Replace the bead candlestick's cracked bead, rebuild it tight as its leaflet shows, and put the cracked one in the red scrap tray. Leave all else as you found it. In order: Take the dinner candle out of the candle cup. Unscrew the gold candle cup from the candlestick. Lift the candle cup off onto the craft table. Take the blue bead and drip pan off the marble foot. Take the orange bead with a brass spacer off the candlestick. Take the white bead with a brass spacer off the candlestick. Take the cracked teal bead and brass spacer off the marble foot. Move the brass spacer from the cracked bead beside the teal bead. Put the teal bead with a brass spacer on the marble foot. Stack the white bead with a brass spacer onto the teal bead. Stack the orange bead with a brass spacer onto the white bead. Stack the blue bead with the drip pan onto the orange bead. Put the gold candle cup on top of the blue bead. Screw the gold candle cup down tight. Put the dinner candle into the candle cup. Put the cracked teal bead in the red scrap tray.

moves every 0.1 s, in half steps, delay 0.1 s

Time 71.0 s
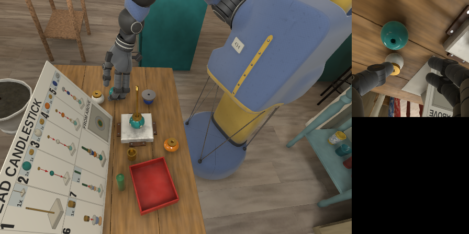C551 R464641386471594481556500417059t500459676i515540678m485540678e455517494

R615480476e525462433
R612480473e530464429
R599478460e532468425
R579480445e529476422
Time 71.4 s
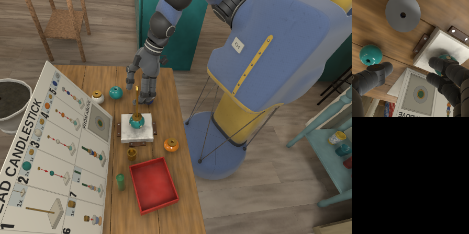C551 R486637381471594481556500417059t500459676i515540678m485540678e463508478

R547490431e520492424
R514508426e507512432
R482540437e486536445
R465564454t500503500i500496500m500497500e471554459
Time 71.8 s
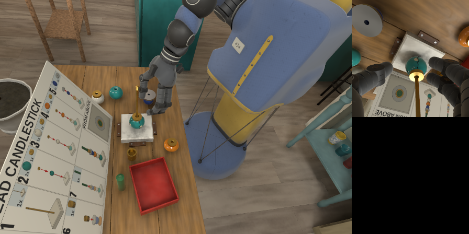C551 R494636368471594481556501417059t500459676i515540678m485540678e466507465

R463566471i500498500m500498500e469554471
R472550482i500498500m500497500
R487524490t500503500i500498500m500497500
R497508497t500508499i500494499m500494499
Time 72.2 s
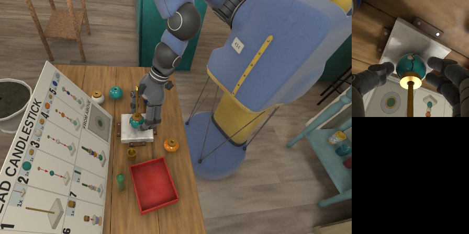C551 R487648361472594482556500417055t500461676i515538678m485538678e462516458

Rt500502500i500499500m500499500
Rt500499500i500497500
Ri500496500
hold
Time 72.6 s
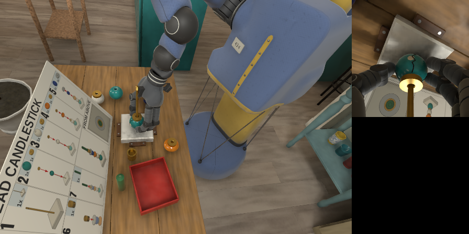C551 R487650360472594481556500417050t500463676i515535678m485536678e461517457

Rt500502500i500499500m500498500
Rt500507498i500497499m500495499
Rt500512498i500493499m500492499
Rt500511497i500492498m500492498
R503498500t500511498i500491498m500491498
Rm500490498
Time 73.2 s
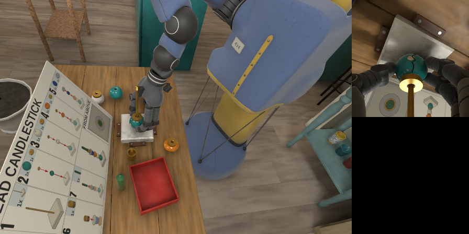C551 R487650361472594481556500417046t500465676i515533677m485534678e461517458

Ri500491498
hold
R503494500
R503474500
R502448499
R502422499e519460533
R504406499e525452537
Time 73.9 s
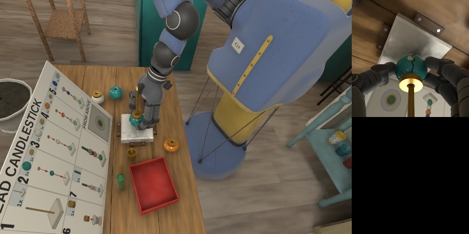C551 R487643361472594481556500417046t500465676i515533677m485534678e463512462

R504398499e527452540
R502400499e525458539
R502404499e525460537
R502402499e526460535
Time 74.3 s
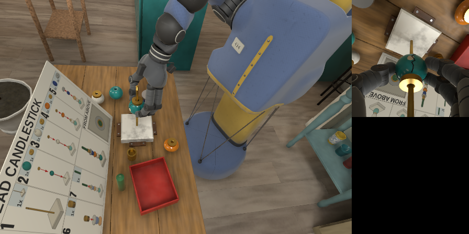C551 R487626361472594481556500417046t500465676i515533677m485534678e468505468

R503402497e527460532
R503404497e528464531
R503408500e528466528
R506416501e526470525
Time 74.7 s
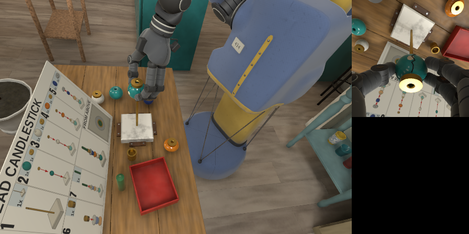C551 R487604361472594481556500417046t500465676i515533677m485534678e475494476

R517446504
R532484510
R554524518
R571550524e496506485
